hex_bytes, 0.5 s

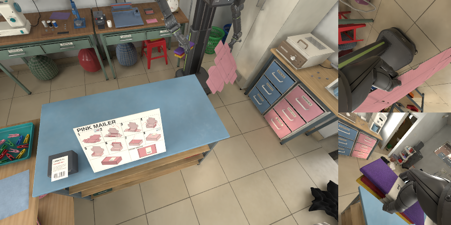R 150 715 989, 11 99 -8, 81 -13 -57, 51, tips 13 4 104, 18 68 106, 4 69 105, -11 68 102, -23 70 92. L 768 1136 1577, -4 46 -89, 60 -70 -39, 0, tips 13 -31 104, 18 -40 105, 5 -41 105, -10 -40 101, -23 -40 91. Base. Camera 1777, 5 84 54, 100 -6 0

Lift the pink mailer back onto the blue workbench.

8037FE7FD8008008008D4800800800800800800800800800800800800800800800800800800800800800FFF8008008008008008008008008008008008008008008007FF83C801
